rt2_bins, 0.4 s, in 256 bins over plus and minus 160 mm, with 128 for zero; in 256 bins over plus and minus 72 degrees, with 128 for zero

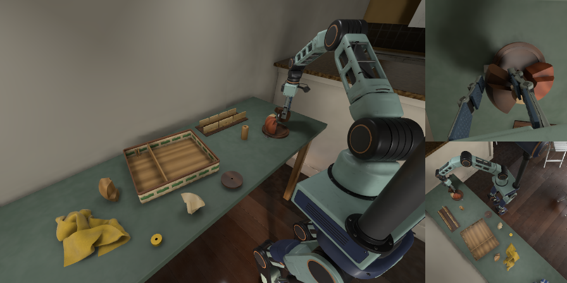R 579 -295 104, 0 -1 -100, -52 86 -1, 53. Base. Camera -120 544 643, 72 -36 -60, -46 -89 -1

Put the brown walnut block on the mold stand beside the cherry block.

0 126 137 114 129 128 130 162 128 128 128
